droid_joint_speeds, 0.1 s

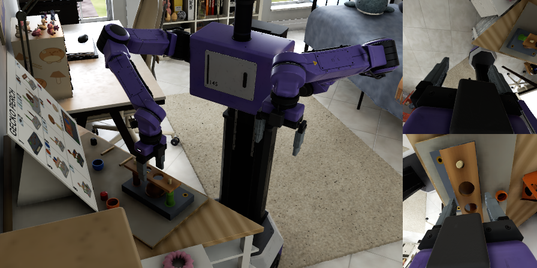R joints 112 23 61 94 -49 -82 5, 537 -70 136, 0 -1 -100, 99 -14 1, 68. L joints 158 52 39 100 -15 -116 69, 492 310 366, -3 0 -100, -1 -100 0, 94. Torso joints 755. Base. Camera 1389 582 1006, -72 -40 -56, -51 86 3

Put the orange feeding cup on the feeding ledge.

[0.15, 0.17, -0.06, -0.19, 0.20, 0.01, 0.19, 0.27, -0.01, -0.01, 0.00, -0.01, 0.00, 0.00, -0.01, 0.00, 0.000, 0.000, 0.000, 0.00]
